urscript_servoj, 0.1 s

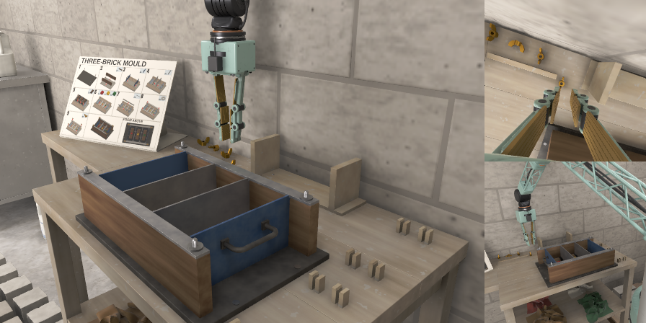R joints -11 52 75 -1 54 7, 946 179 114, -2 -1 -100, 8 -100 1, 25. Torso joints 159. Base. Camera 164 -610 448, 68 65 -35, 69 -73 -2
servoj([-0.1965, 0.9070, 1.3156, -0.0105, 0.9407, 0.1250])
rq_move(218)
set_torso([0.159])
set_base([0.000, 0.000, 0.0000])

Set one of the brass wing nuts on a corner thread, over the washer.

servoj([-0.2024, 0.9371, 1.3217, -0.0017, 0.8876, 0.2094])
set_base([0.000, 0.000, 0.0004])
